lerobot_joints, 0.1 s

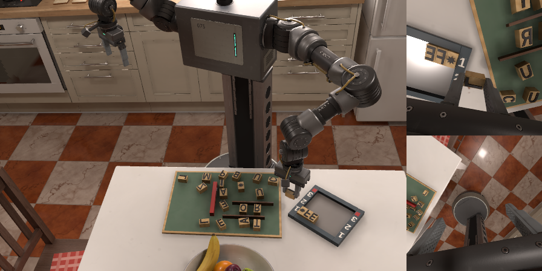R joints 156 42 -125 129 -72 44 -170, 371 -301 1192, 0 0 -100, -34 -94 0, 110. L joints 95 58 -121 109 -64 -6 -50, 438 419 833, 0 0 -100, -15 -99 0, 35. Torso joints 734. Camera 1389 721 1999, -62 -42 -66, -48 87 -10
{"right_j1.pos": 156.4, "right_j2.pos": 42.0, "right_j3.pos": -125.0, "right_j4.pos": 129.4, "right_j5.pos": -72.0, "right_j6.pos": 44.4, "right_j7.pos": -170.5, "right_grip.pos": 100, "left_j1.pos": 95.2, "left_j2.pos": 58.4, "left_j3.pos": -121.0, "left_j4.pos": 109.3, "left_j5.pos": -63.8, "left_j6.pos": -5.7, "left_j7.pos": -50.0, "left_grip.pos": 32, "t1.pos": 733.7}

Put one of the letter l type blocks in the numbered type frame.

{"right_j1.pos": 156.3, "right_j2.pos": 42.0, "right_j3.pos": -125.0, "right_j4.pos": 129.3, "right_j5.pos": -72.0, "right_j6.pos": 44.4, "right_j7.pos": -170.6, "right_grip.pos": 100, "left_j1.pos": 93.8, "left_j2.pos": 60.6, "left_j3.pos": -118.7, "left_j4.pos": 103.2, "left_j5.pos": -65.2, "left_j6.pos": -3.7, "left_j7.pos": -33.0, "left_grip.pos": 26, "t1.pos": 733.7}
